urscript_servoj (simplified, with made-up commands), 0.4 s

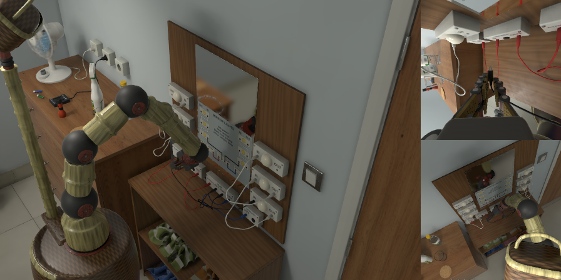R joints 5 11 40 97 61 53 -54, 540 149 186, 5 69 -72, 4 -72 -69, 11. Torso joints 236. Base. Camera -300 -1181 1513, 49 63 -60, 79 -62 0
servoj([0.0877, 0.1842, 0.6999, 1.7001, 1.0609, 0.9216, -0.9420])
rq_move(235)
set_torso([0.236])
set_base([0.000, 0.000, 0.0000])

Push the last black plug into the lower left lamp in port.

servoj([0.0371, 0.2029, 0.6811, 1.6712, 1.0977, 0.9304, -0.8716])
rq_move(255)
